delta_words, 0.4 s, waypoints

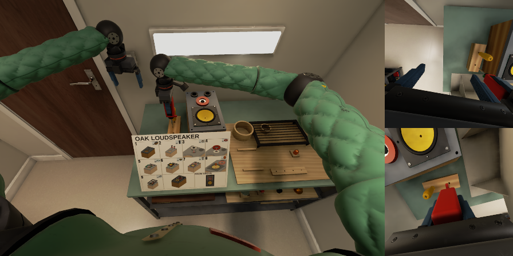R -108 505 533, 2 100 1, -2 1 -100, 42. L -298 425 608, 0 100 0, 99 0 -13, 110. Base. Camera 781, 0 78 63, 100 0 0

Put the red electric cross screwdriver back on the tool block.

R down 8 tipaway 0 close 10 L right 0 B500500500
